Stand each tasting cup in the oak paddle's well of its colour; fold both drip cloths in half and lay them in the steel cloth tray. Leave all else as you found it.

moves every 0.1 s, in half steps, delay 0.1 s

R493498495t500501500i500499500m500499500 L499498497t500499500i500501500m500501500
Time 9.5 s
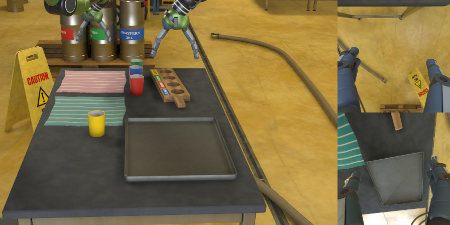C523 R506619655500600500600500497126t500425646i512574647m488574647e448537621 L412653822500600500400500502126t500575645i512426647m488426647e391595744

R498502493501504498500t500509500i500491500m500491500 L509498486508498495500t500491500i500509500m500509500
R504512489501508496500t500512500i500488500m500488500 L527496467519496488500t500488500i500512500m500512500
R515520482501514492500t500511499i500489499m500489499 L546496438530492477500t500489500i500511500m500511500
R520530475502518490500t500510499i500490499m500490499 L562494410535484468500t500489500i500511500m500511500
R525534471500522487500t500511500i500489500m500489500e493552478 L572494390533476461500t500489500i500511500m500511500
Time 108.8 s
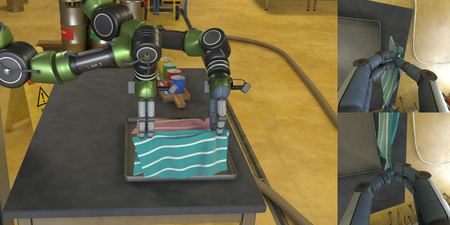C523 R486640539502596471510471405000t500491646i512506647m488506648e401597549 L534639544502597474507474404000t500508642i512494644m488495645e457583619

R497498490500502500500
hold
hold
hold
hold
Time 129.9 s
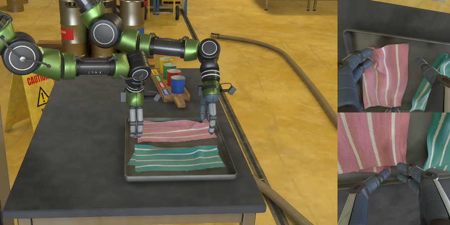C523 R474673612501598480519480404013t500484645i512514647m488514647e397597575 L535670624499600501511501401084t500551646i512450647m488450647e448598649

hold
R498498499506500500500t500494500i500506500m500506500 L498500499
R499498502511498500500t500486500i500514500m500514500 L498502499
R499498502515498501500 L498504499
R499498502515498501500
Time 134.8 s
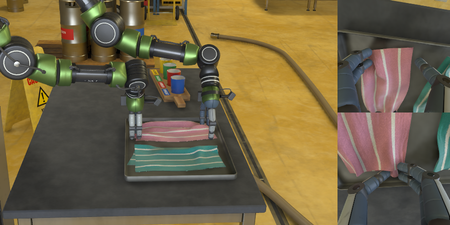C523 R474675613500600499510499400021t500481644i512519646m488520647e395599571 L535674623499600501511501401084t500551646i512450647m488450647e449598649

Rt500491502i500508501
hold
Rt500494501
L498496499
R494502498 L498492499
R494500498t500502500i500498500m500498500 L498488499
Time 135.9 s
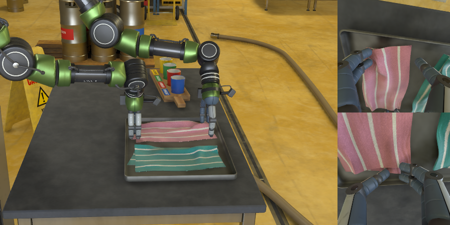C523 R473674613500600499510499400013t500485643i512517645m488515645e393601570 L535670623499600501511501401084t500551646i512450647m488450647e448599649

R482446498i500505501 L496446499
R485438499 L496444499
R496434501 L496444499
R504436499i500501500 L498448499
R513444500 L498458499
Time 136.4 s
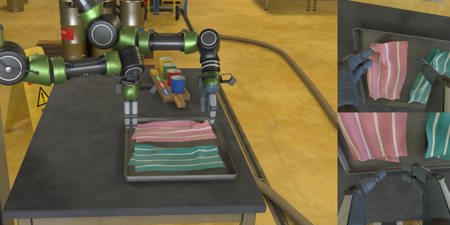C523 R471662613500600499510499400029t500476646i512522646m488522647e390602569 L535659623500600501511501401084t500551646i512450647m488450647e447599649

R517456500 L498468499
R515472501 L498478499
R508484501
hold
hold
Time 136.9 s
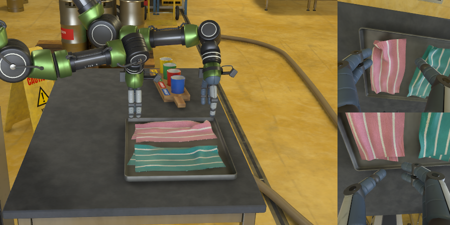C523 R474655613500600499510499400029t500476646i512523646m488522647e393601570 L535654623499600501511501401084t500551646i512450647m488450647e447599649

R496498499
hold
R496496494t500494500i500505500m500506500 L496494499
R496488482t500486500i500514500m500514500 L492484499
R497478467t500485500i500515500m500515500 L490472498
R497466450 L485460499
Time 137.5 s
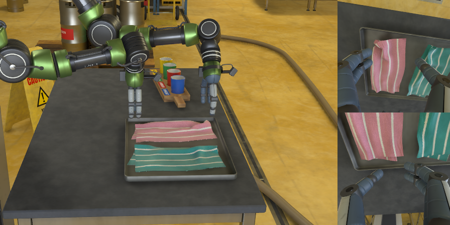C523 R474653611500600499510499400052t500465646i512534647m488533647e392601569 L534652623499600501511501401084t500551646i512450647m488450647e446600649

R497460439 L484452498
R494456434 L482448498
R494456434 L482446498
R493458436 L484450498
R495460443 L485456499
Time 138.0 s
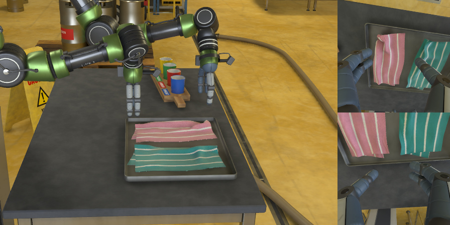C523 R473645598500600499510499400061t500460646i512538646m488538647e391603564 L531642623500600501511501401084t500551646i512450647m488450647e445601649

R496466452 L488464498
R497474463 L490470498
R498484476
hold
hold
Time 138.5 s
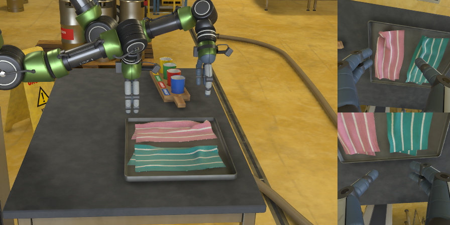C523 R473640591500600499510499400061t500460646i512539646m488538647e391603562 L530636623499600501511501401084t500551646i512450647m488450647e444601649

hold
R501516468500494500500t500502500i500498500m500498500 L496498499
R506538436500486500500t500505500i500495500m500495500
R509564410500480500500
R509584403501476498500t500505500i500495500m500495500
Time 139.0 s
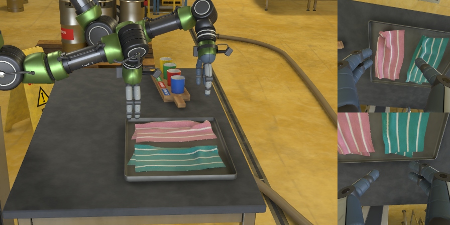C523 R474645582500600499516499401054t500464646i512535646m488535647e392603559 L530636623499600501511501401084t500551646i512450647m488450647e444601649

R509602412501476498500t500506499i500496500m500496499
R506612425500476500500t500502500i500498500m500498500
R504608448
R502594467
R500568483499496497500
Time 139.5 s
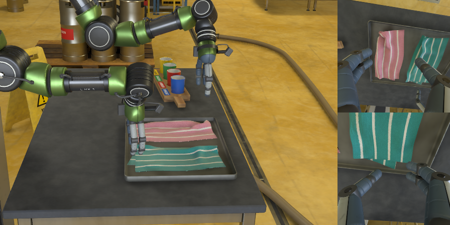C523 R476667568500600499530499404048t500467646i512532647m488532647e395601554 L530636623499600501511501401084t500551646i512450647m488450647e444601649

R496546492
R497530497
R496520499
R498514499
R498508499
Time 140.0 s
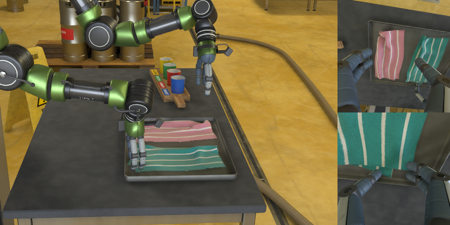C523 R476675567501600499531499405048t500467646i512532647m488532647e397600554 L530636623499600501511501401084t500551646i512450647m488450647e444601649

R498504499
hold
L498498499
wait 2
R497504497500504500500t500508500i500492500m500491500
R496504494500506500500t500512500i500488500m500488500
R495504492498508499500t500512500i500488500m500487500
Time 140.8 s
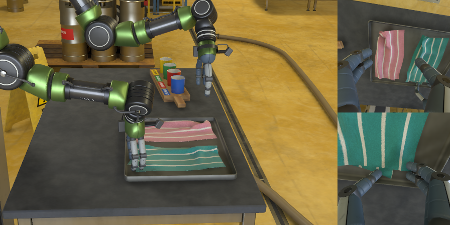C523 R477675567501600500530499405040t500471645i512528647m488528647e397600553 L530636623499600501511501401084t500551646i512450647m488450647e444601649

R495504490497510501500t500504499i500497499m500496499
R495504490497510501500t500512496i500490497m500490497
R495504490500510500500t500520492i500485495m500484494
R495502490500508500500t500520492i500484495m500484494
R497498490500508500500t500512496m500489497
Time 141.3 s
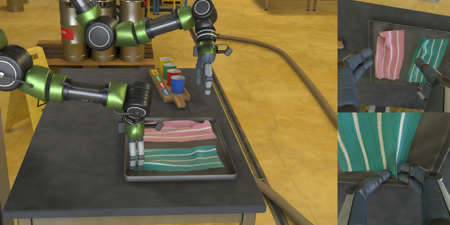C523 R476676565501600499524499403001t500492640i512511643m488509643e395601553 L530636623499600501511501401084t500551646i512450647m488450647e444601649

R496498492500508500500t500503500i500496500m500496500
R496500492500508500500t500498502i500500501m500500501
R496500494500506500500t500497503i500501502m500501502
Rt500496503i500502502m500502502
Rt500496503i500503502m500503502
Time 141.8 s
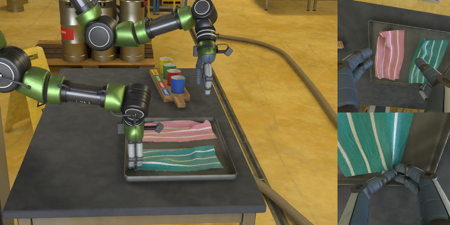C523 R476676564500600499518499402000t500493642i512508644m488508644e395601552 L530636623499600501511501401084t500551646i512450647m488450647e444601649

Rt500497502
Rt500497502
Rt500496502i500504502m500502501
hold
hold
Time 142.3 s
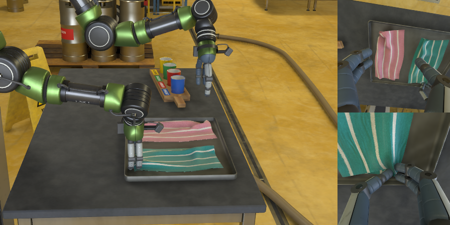C523 R476675564500600499518499402004t500489644i512511645m488511646e395601552 L530636623499600501511501401084t500551646i512450647m488450647e444601649

R496500499m500502501
R496498499t500490502i500509502m500508501
R496496499t500482502i500518502m500517501
R497492501t500480501i500521501m500521500
R497490501t500482500i500518500
R497484501t500488499i500513499
